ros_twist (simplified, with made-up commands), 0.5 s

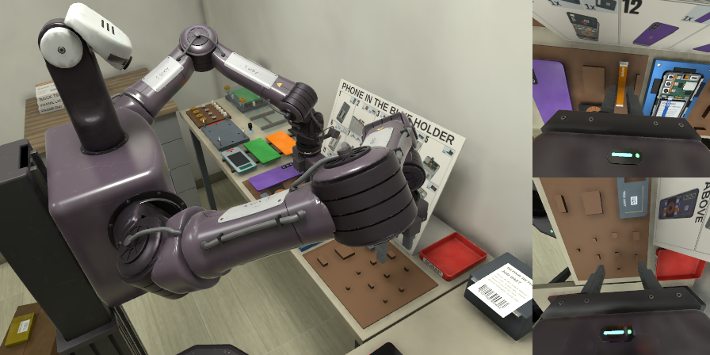R 518 -233 88, 0 -1 -100, 100 0 0, 61. L 524 107 40, 0 0 -100, 0 -100 0, 19. Base. Camera 75 -651 723, 31 75 -58, 88 -45 -11

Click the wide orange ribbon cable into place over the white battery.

right_twist: {linear: {x: 0.000, y: -0.001, z: 0.000}, angular: {x: 0.00, y: 0.00, z: 0.00}}
right_gripper: {position: 0.061}
left_twist: {linear: {x: 0.001, y: -0.002, z: -0.031}, angular: {x: 0.01, y: 0.00, z: 0.00}}
left_gripper: {position: 0.019}
cmd_vel: {linear: {x: 0.000, y: 0.000}, angular: {z: 0.000}}
